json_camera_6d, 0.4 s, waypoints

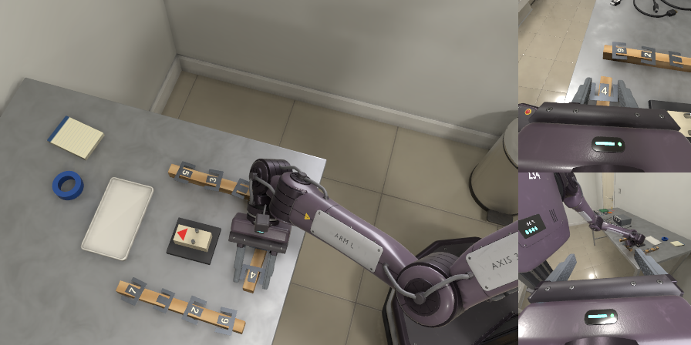R 535 -298 838, -60 79 -13, -79 -57 23, 110. L -14 208 1028, -18 96 22, -97 -20 11, 47. Camera 1043, -1 -44 -90
{"right": {"position": [0.535, -0.298, 0.838], "rotation": [-0.111, -0.242, -0.964, -0.790, -0.567, 0.233], "gripper": 0.110}, "left": {"position": [-0.014, 0.208, 1.028], "rotation": [-0.154, 0.190, -0.970, -0.972, -0.204, 0.114], "gripper": 0.047}}

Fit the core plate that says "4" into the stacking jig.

{"right": {"position": [0.535, -0.298, 0.838], "rotation": [-0.110, -0.241, -0.964, -0.790, -0.568, 0.232], "gripper": 0.110}, "left": {"position": [-0.015, 0.203, 1.019], "rotation": [-0.165, 0.187, -0.968, -0.968, -0.218, 0.123], "gripper": 0.037}}
